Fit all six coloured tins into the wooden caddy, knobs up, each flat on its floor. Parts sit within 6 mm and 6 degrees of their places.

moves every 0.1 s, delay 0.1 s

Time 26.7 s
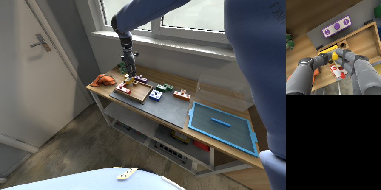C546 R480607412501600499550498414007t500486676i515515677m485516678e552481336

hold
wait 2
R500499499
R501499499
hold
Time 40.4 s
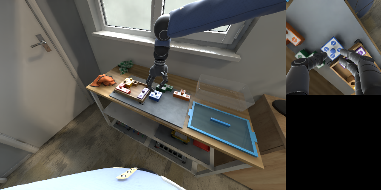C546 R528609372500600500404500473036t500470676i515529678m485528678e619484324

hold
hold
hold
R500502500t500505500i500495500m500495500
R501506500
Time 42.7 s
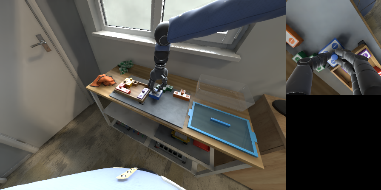C546 R529612372500600500404500472009t500484676i515514678m485515678e619487325

R484470502t500510496m500492497e489486497
R473475504t500511496i500492497m500491497e480489503
R463482505499500500500e472493509
R454491506e464498515
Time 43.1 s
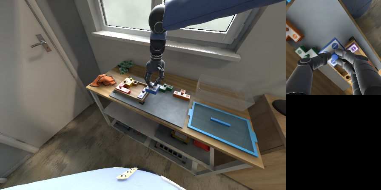C546 R521600373500600500404500472008t500484676i515514678m485515678e614480324

R449497506500500501500e462502517
R452499506e464505516
R459499505e468505513
R468499503500500501500e475504510
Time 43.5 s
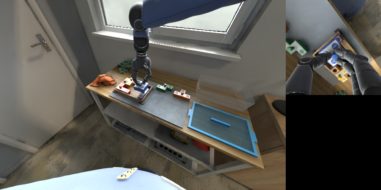C546 R500599376499600499404499472008t500485676i515514678m485515678e597480330

R476500502
R485506502
R491514500
R496516500
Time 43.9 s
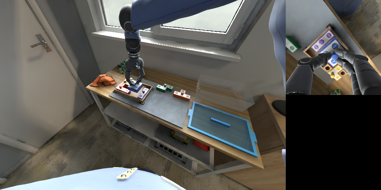C546 R491602378499600499404499472008t500485676i515514678m485515678e588482334

R498513500
R499508499
R499504498
hold
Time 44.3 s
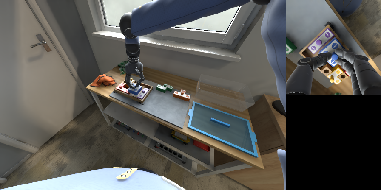C546 R491607378499600499404498472008t500485676i515514678m485515678e587486336

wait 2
R499500499
R500502499501501501500
R500504499
R500504499
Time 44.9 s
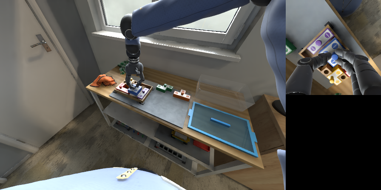C546 R491608378498600500404498473008t500485676i515514678m485515678e588487337

R500503499
R499503499
R499503499
R499503500
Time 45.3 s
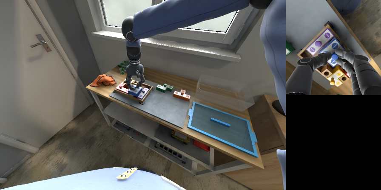C546 R491610377498600500404498473008t500485676i515514678m485515678e589488337

R499504500
R499505499e499503501
R499505499
R499504498
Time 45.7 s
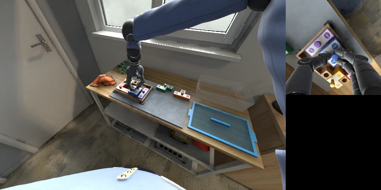C546 R491612378497600500404498473008t500485676i515514678m485515678e589489338

R499504498
R499504498
R499504498
R499504498
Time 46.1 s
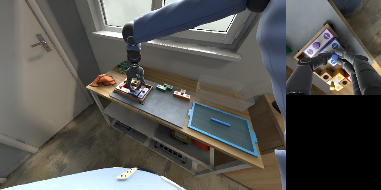C546 R491615377498600500404498473008t500485676i515514678m485515678e588490338

R498505498
R498505499
R499499499
hold
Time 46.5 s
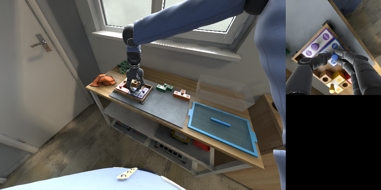C546 R491617377497600500404498473008t500485676i515514677m485515678e588492339

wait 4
Rt500509496i500493497
Rt500504499i500497499m500496499
R499498499t500499500i500501500m500501500
R499497499t500498500i500502500m500502500
R499497500t500497500i500503500m500503500
